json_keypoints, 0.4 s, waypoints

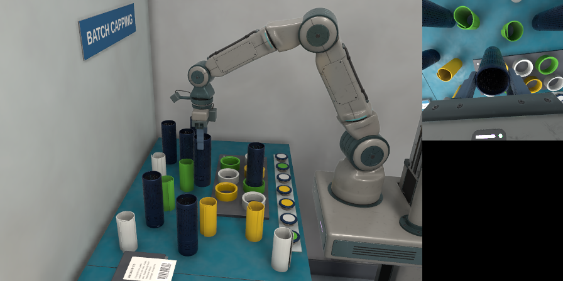R 553 -29 227, 0 0 -100, 0 -100 0, 59. Base. Camera 369 1061 756, 13 -89 -43, -99 -14 0
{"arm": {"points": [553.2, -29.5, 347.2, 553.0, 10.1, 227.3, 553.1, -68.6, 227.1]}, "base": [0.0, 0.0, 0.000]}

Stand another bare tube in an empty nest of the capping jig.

{"arm": {"points": [476.4, -151.6, 343.0, 476.1, -115.8, 223.0, 476.1, -187.5, 223.0]}, "base": [0.1, 0.0, 0.000]}
